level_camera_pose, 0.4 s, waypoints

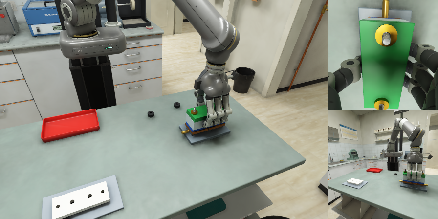R 163 462 590, 0 100 0, 39 0 -92, 52, tips 0 -38 175, 30 37 177, 0 37 178, -30 37 178. Base. Camera 545, 1 60 80, 100 -2 0
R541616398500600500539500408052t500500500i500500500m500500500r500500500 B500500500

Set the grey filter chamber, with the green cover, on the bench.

R541609397500600500539500408038t500515497i500491499m500491499r500492499
